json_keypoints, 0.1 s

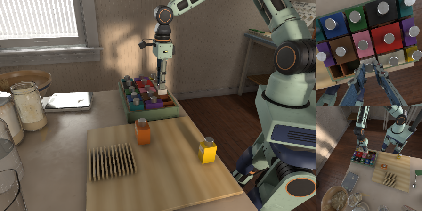R 498 -104 95, 0 0 -100, 50 -86 0, 25. Base. Camera 291 762 480, 21 -85 -49, -97 -25 2
{"arm": {"points": [497.4, -104.3, 214.5, 486.5, -85.0, 94.5, 508.9, -123.6, 94.6]}, "base": [0.0, 0.0, 0.000]}

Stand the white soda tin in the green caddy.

{"arm": {"points": [497.0, -104.6, 211.3, 492.4, -95.5, 91.3, 502.9, -113.6, 91.3]}}
